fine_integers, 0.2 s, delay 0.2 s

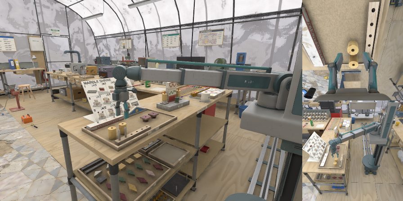R 646 570 983, 0 0 -100, -100 -1 0, 56. Base. Camera -16 1086 1294, 64 -72 -27, -75 -66 0
64645,56989,98319,-22328,22055,-45,5577,0,0,0

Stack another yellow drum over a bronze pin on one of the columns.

64607,57182,97070,-22311,22039,7,5577,-1,-2,1
